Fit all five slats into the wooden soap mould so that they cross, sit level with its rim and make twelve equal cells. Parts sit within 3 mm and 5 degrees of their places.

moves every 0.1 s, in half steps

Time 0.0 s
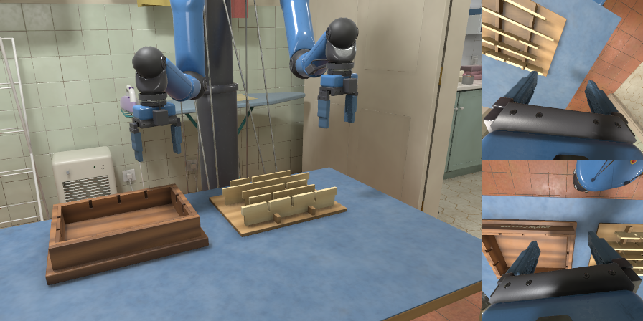C519 R446573477500600500581500559094e460536553 L565559496500600500581500559094e554524572

R500500500500500500460
R504506499500498500460 L504500501
R510516499500496500460 L512498502500498500500
R525536494500488500500 L535498507500492500500
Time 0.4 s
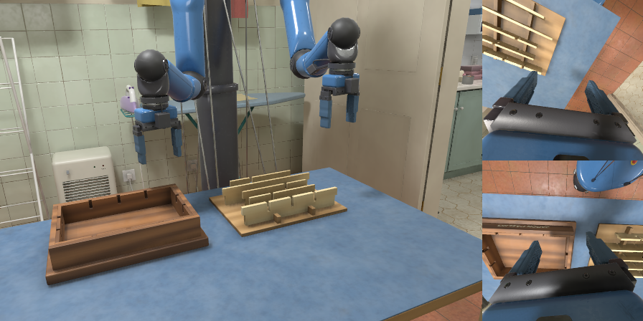C519 R448576476500600500579500561080e460536553 L567559496500600500580500560094e554524572

R549560489500478500460 L564500511500484500500
R567560487500470500460 L587500514500480500500
R577542485500464500468 L599500516500478500500
R578520483498462498500 L599500516500476500500
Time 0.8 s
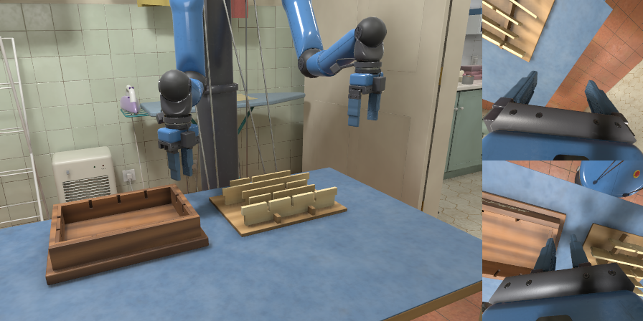C519 R463587473499600501562500578026e460536553 L586559500500600500569500572094e561523572

R578506483498462498500 L591500515500478500500
R578500483500464498500 L566498511500484498500
R578498483500464500500 L535498507500492498500
R578498483500462500500 L515500504
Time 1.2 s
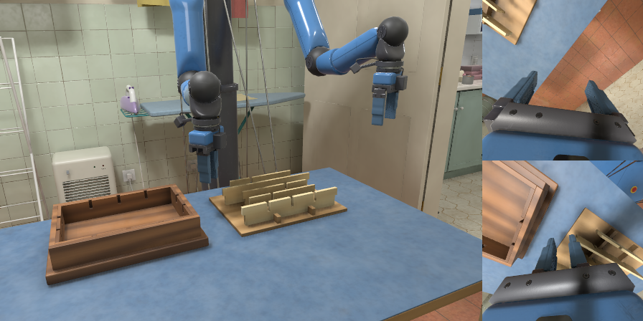C519 R481587470499600500537501593026e462536548 L599559502500600500562500579094e567522572

R578498483500462498500
R578498483500464498500
R578500483500464498500
R580500483500464498500 L500500500500498500500
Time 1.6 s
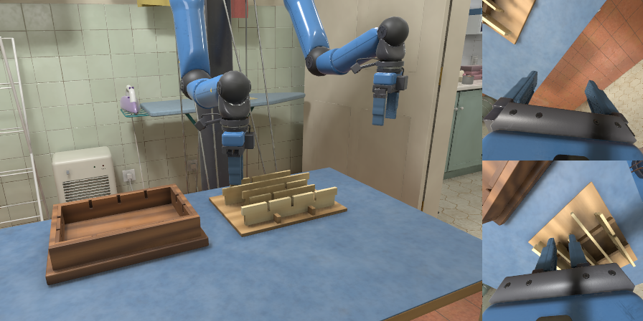C519 R499587466500600500509500600026e466535540 L599559502500600500562500579094e568522572

R581498485500464500500
R578498483500464500500 L500498500500500500500
R576498483500462498500
R576498483500462498500
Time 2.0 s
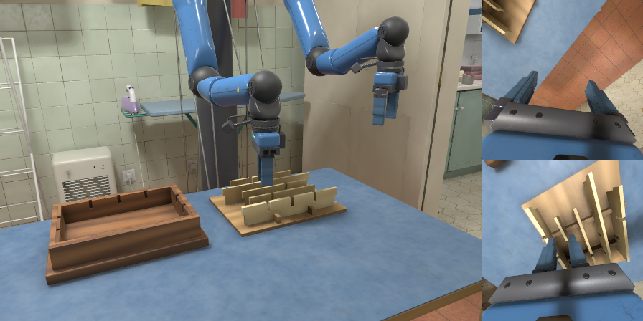C519 R516587462500600500480500598026e474532532 L599559502500600500561500579094e568522572

R576500483500464498500
R567504487500470498500
R549508491500478500500
R529508494500486500500
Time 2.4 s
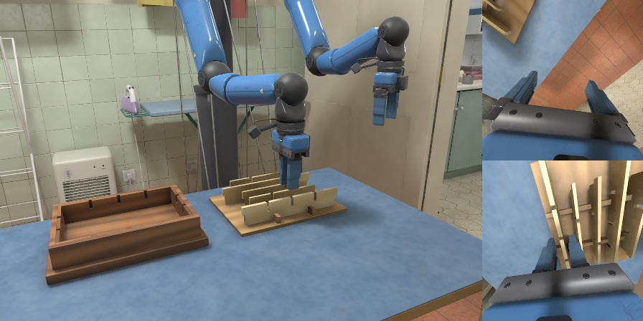C519 R529588460499600500461500592026e482529525 L599559502500600500561500579094e568522572

R512506496
R502504500
hold
hold
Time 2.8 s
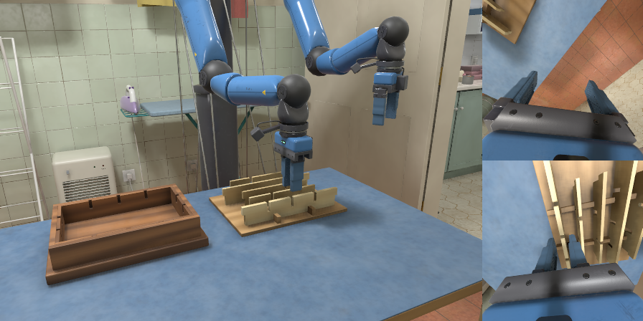C519 R530589460500600500459500591026e483528524 L599559502500600500561500579094e568522572

hold
R500510500
R498522498
R498530498
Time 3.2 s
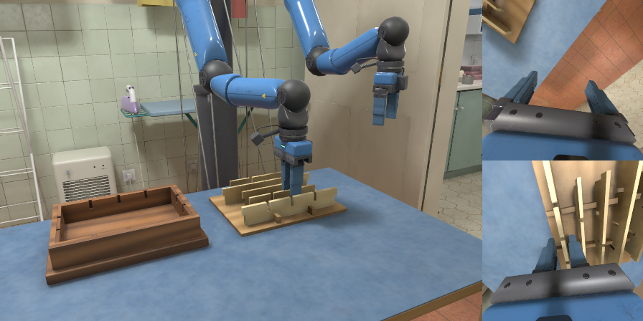C519 R530593459500600500460500591026e483528524 L599559502500600500561500579094e568522572

R500534500
R500534500
R500528500
R500518500
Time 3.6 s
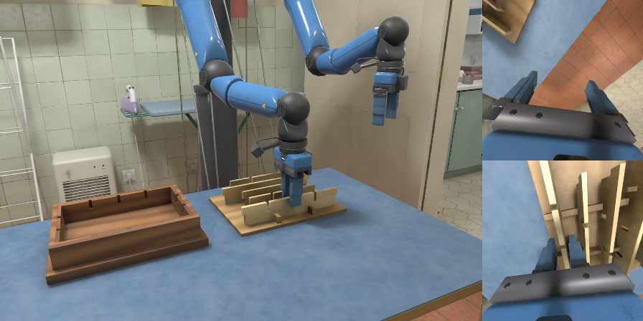C519 R530600459500600500460500591026e483528523 L599559502500600500561500579094e568522572

R500510500
hold
hold
R500500502500500500474
hold
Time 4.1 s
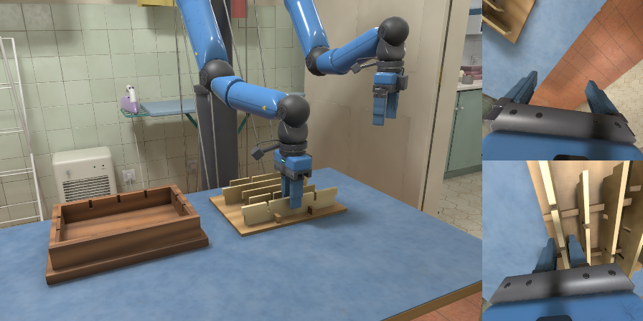C519 R530601459500600500460500591026e484527523 L599559502500600500561500579094e568522572

hold
hold
hold
hold
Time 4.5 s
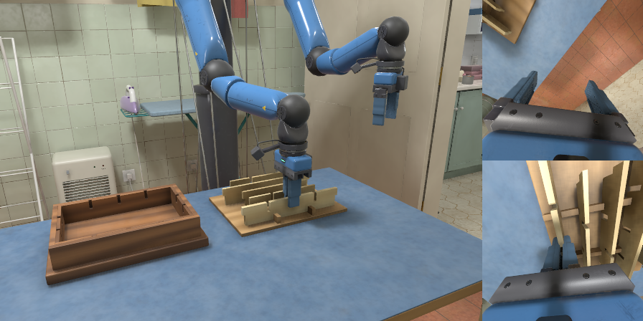C519 R530601459500600500459500591008e484527523 L599559502500600500561500579094e568522572

hold
hold
R500488500
R500474500
R498450500
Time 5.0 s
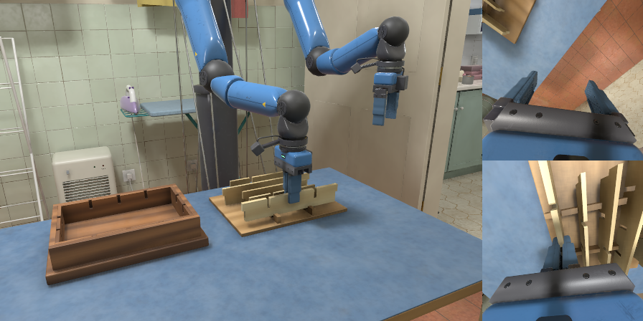C519 R530597459500600500460500591008e483528523 L599559502500600500561500579094e568522572

R496428501
R488426498
R471440496
R443466494
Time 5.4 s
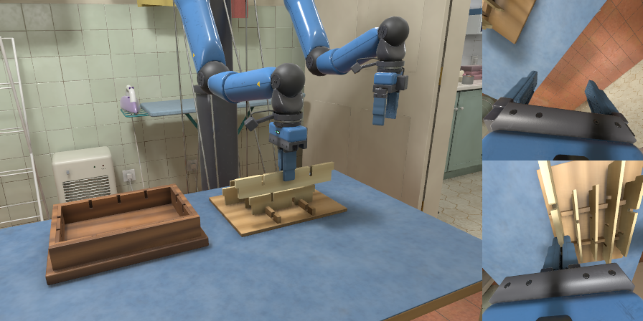C519 R525582459500600500459500591008e481529524 L599559502500600500561500579094e568522572

R416488490
R401498488
R397500488
R395500488
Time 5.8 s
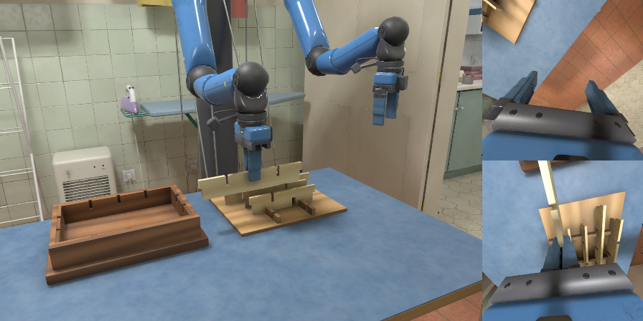C519 R503582456500600500460500591008e472532528 L599559502500600500561500579094e568522572

R395500488498500502500 L500500502
R397500488
R397500488
R395498486
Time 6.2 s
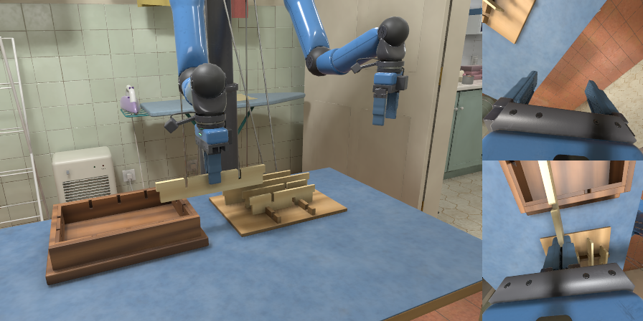C519 R480582453500600500459500591008e466533531 L599559502500600500561500579094e568522572

R395498486
R395500488
R397500488501500504500
R397500486
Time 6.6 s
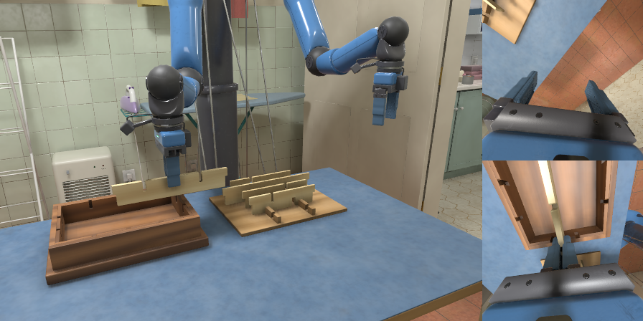C519 R457582450499600500459500591008e460533530 L599559502500600500561500579094e568522572

R397498486498500502500
R397498486
R401500488
R422502491
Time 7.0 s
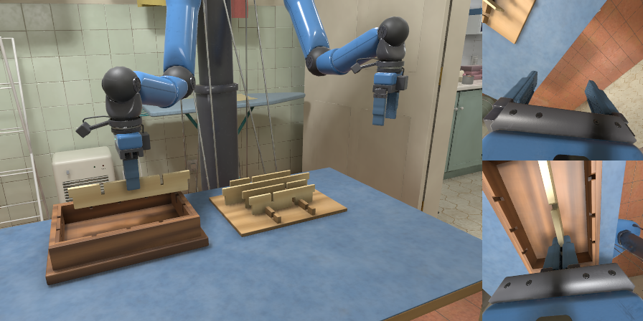C519 R435582447499600499459500591008e454531525 L599559502500600500561500579094e568522572

R445504494
R471504496
R492504499
hold
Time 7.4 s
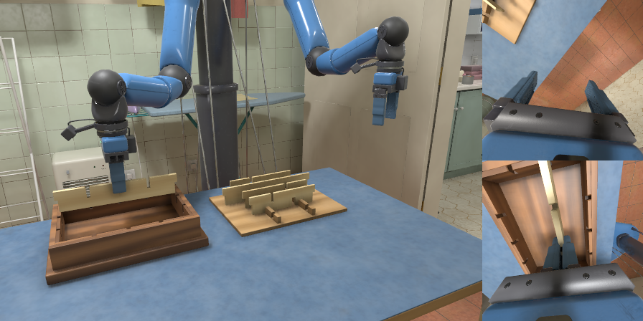C519 R429583446498600499459500591008e452531523 L599559502500600500561500579094e568522572

hold
hold
hold
R500502500
R498506498
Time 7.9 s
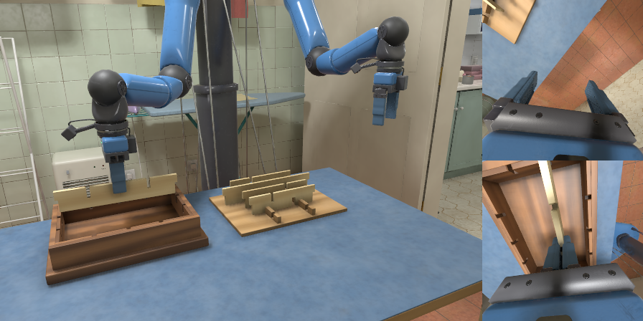C519 R429584446498600499459500591008e452531523 L599559502500600500561500579094e568522572

R498512498
R500518500
R500520500
R500520502
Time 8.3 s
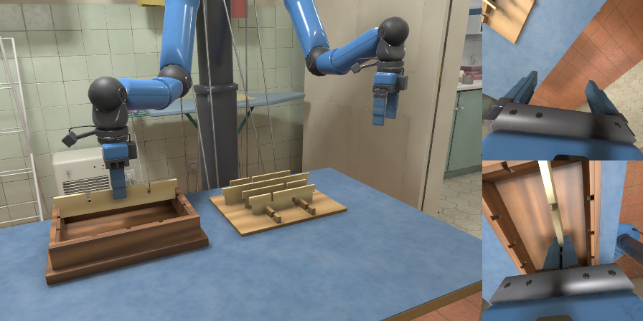C519 R429587446498600499459500591008e452530523 L599559502500600500561500579094e568522572

R500518500
R500514500
R502508502
R502506502
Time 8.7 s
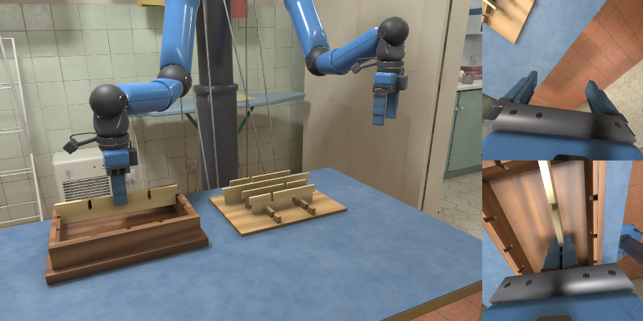C519 R429591446498600499459500591008e452531523 L599559502500600500561500579094e568522572

R502506502
R500508502
R500512502
R498518500
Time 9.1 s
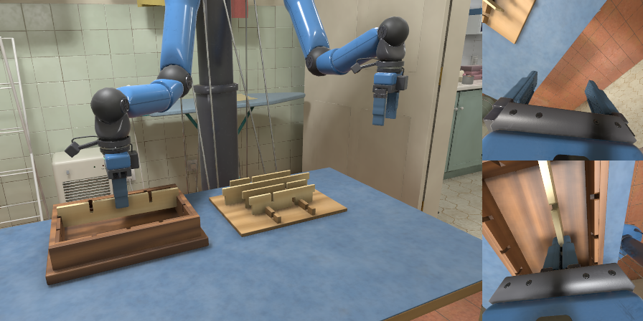C519 R430593446498600499459500591008e452531524 L599559502500600500561500579094e568522572

R498520498502500498500
R500518500
R500512500
R500508500
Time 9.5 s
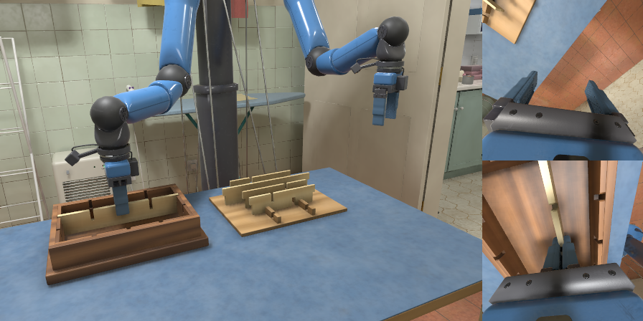C519 R429597446499600500459500591008e451530523 L599559502500600500561500579094e568522572

hold
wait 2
R500502500500500500518
hold
hold
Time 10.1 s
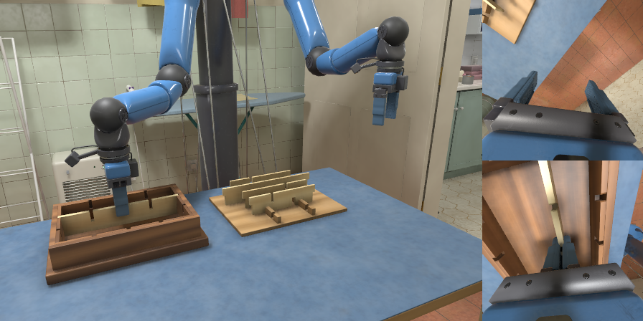C519 R429598446500600500459500591008e451530522 L599559502500600500561500579094e568522572

hold
R500500500
hold
R500492500
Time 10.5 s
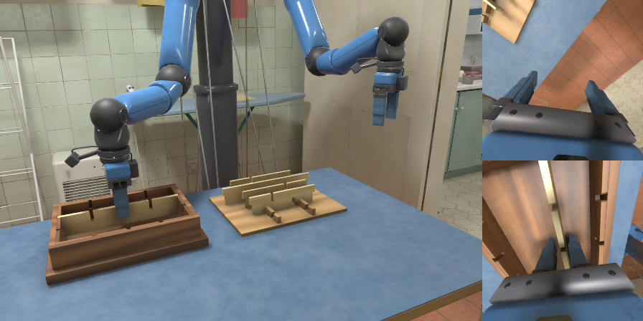C519 R429598446500600500459500591026e451530522 L599559502500600500561500579094e568522572

R500482500
R502466502
R506448503
R525452509
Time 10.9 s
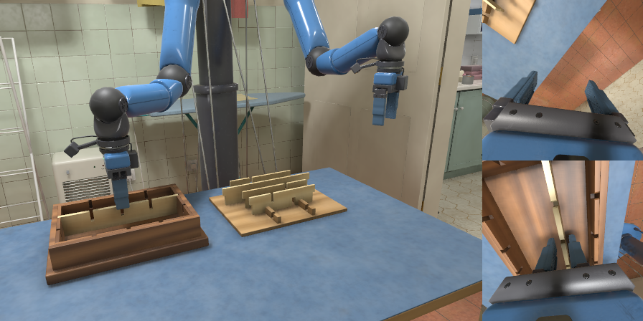C519 R430590446499600500459500591026e452530523 L599559502500600500561500579094e568522572

R551474519
R575490528
R591496532
R600500534
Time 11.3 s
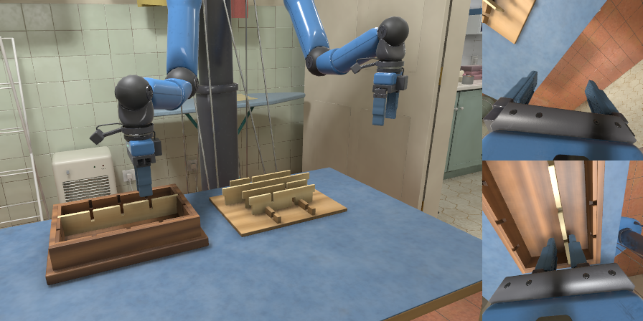C519 R445587451499600500459500591026e457533531 L599559502500600500561500579094e568522572

R600500534
R598500535
R598502535
R600502534
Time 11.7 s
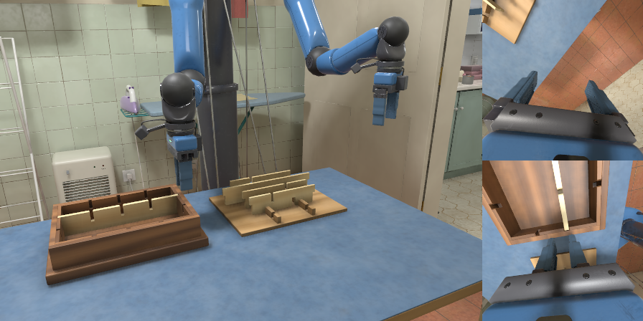C519 R468587460499600500459500591026e462535539 L599559502500600500561500579094e568522572

R600500534
R600500534
R599500532
R600500534
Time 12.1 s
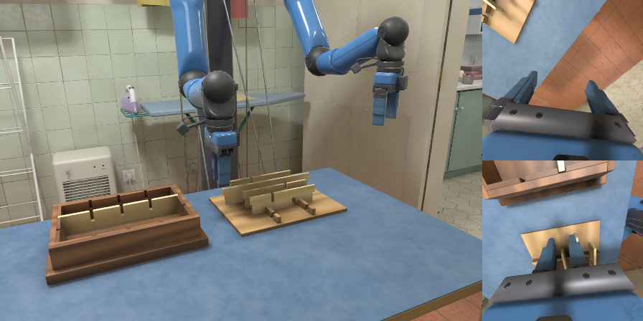C519 R490587467499600500459500591026e464535543 L599559502500600500561500579094e568522572

R600500534
R598500535
R598500533
R587504528
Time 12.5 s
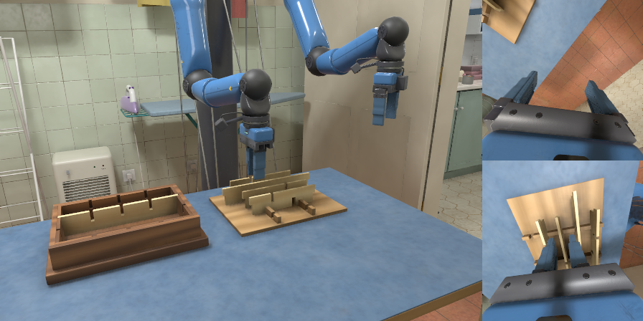C519 R511587475499600500459500591026e468535542 L599559502500600500561500579094e568522572

R566510521
R540510513
R519506505
R504504501
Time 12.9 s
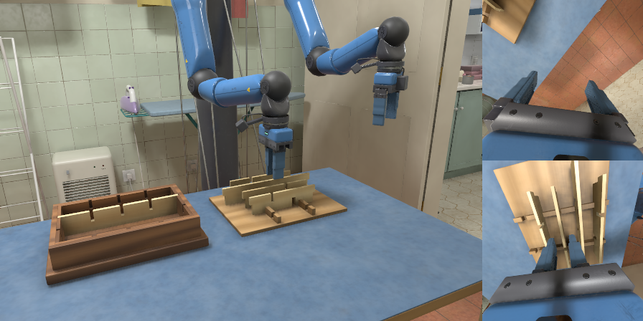C519 R521589478499600500459500591026e471535540 L599559502500600500561500579094e568522572

hold
hold
hold
R502510500
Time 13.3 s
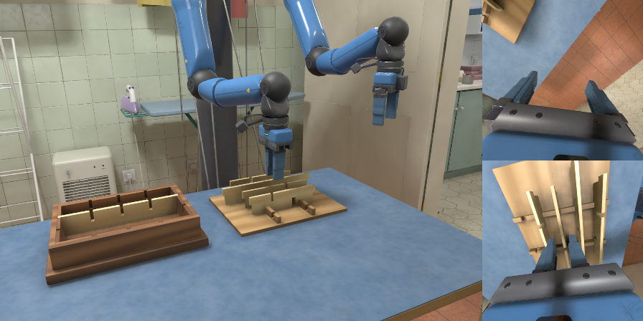C519 R521589478500600500459500591026e471535540 L599559502500600500561500579094e568522572

R502522502
R500532502
R500538500
R500534500
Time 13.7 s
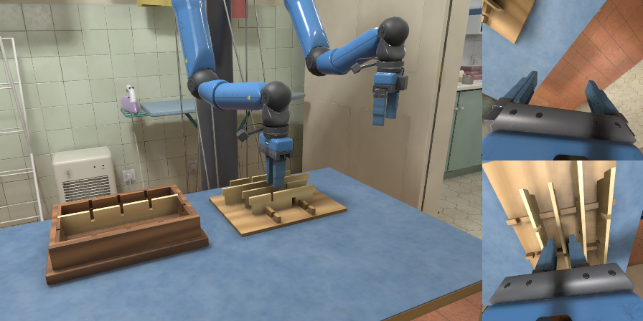C519 R522596479499600500459500591026e472534540 L599559502500600500561500579094e568522572

R500528500
R500520500
R500510500
hold
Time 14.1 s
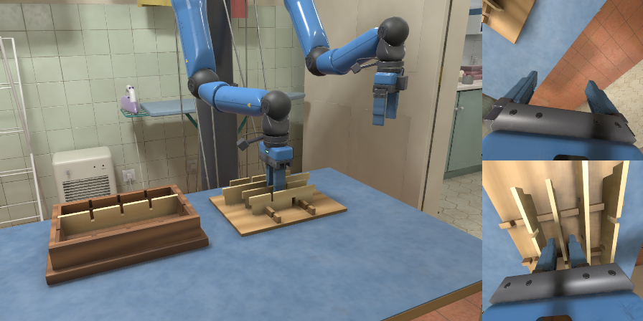C519 R522601478500600500459500591026e472534540 L599559502500600500561500579094e568522572

hold
R500500502500500498474
hold
hold
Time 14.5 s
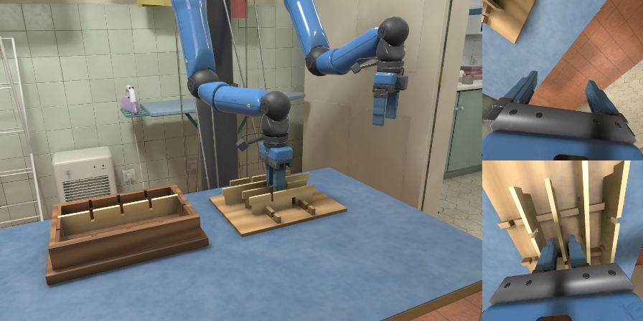C519 R522601479500600500459500591026e471535540 L599559502500600500561500579094e568522572

hold
hold
hold
hold
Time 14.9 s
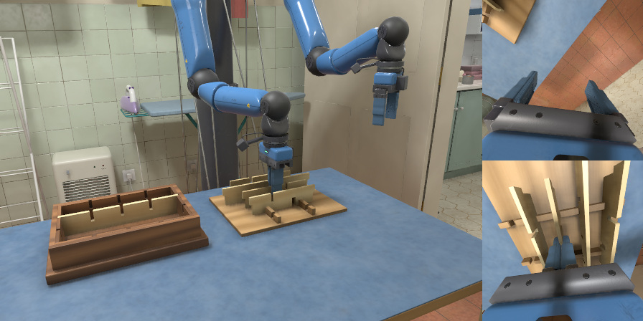C519 R522601479500600500459500591005e471535540 L599559502500600500561500579094e568522572

hold
R498488500
R498472500
R500448500
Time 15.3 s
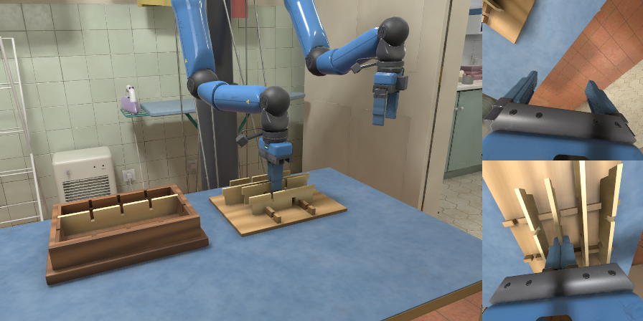C519 R522596479500600500459500591005e471535541 L599559502500600500561500579094e568522572

R498428498
R489428495500504502500
R474442489500510502500
R450466477502522500500
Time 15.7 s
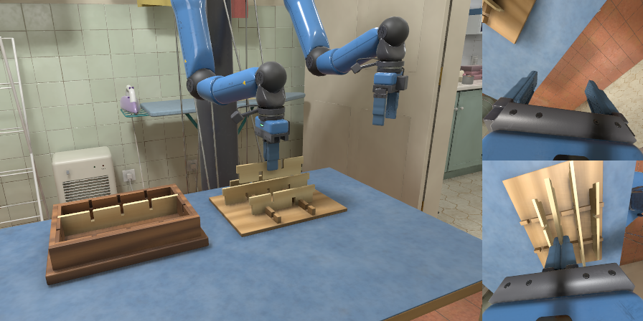C519 R518582477500600500465500594005e471535541 L599559502500600500561500579094e568522572

R429488468502532500500
R416498463500536502500
R412500462500536502500
R412500462500538502500
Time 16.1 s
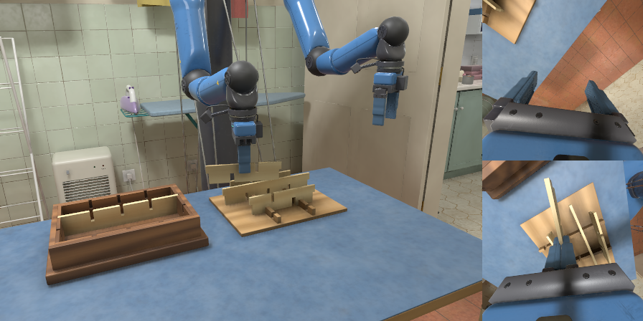C519 R499582468500600501492499600005e467535540 L599559502500600500561500579094e568522572

R414500464500538502500
R414498464498538502500
R414498462498538502500
R414500462500536502500
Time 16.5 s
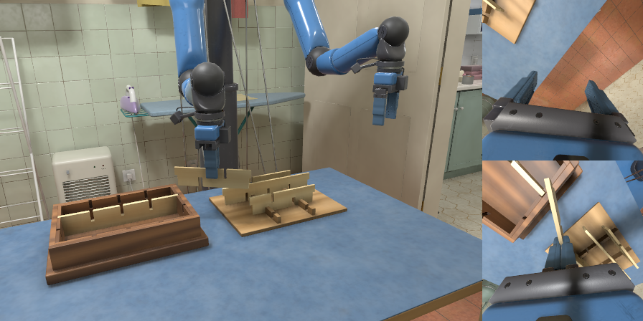C519 R480582460500600501521499598005e464535538 L599559502500600500561500579094e568522572

R412500462500536502500
R412500462500538502500
R414498462500538502500
R414498462500538502500
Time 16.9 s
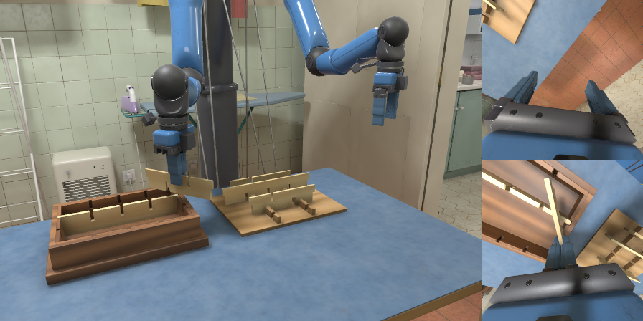C519 R460582451500600502549499587005e461533531 L599559502500600500561500579094e568522572

R414498462498538502500
R414500462498538502500
R412500462500538500500
R412498462500536500500
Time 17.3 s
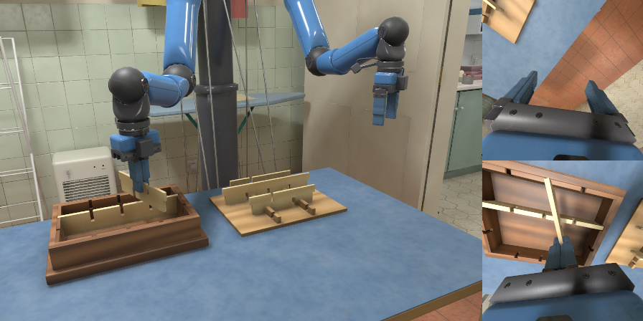C519 R441582442500600502572499569005e455530521 L599559502500600500561500579094e568522572

R414498462500536502500
R416498461500536502500
R418498465498536502500
R434502473498530502500
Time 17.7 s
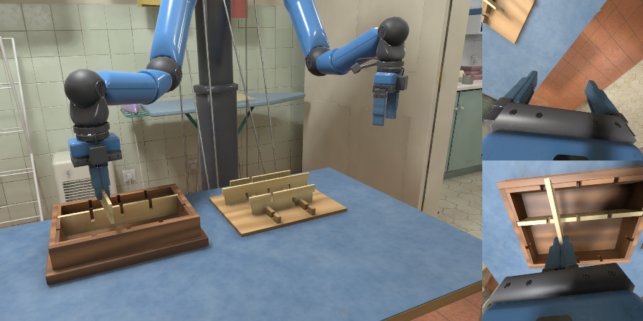C519 R422582434500600502588499547005e447524510 L599559502500600500561500579094e568522572

R453504480500520502500
R474504489500510502500
R492504497
hold
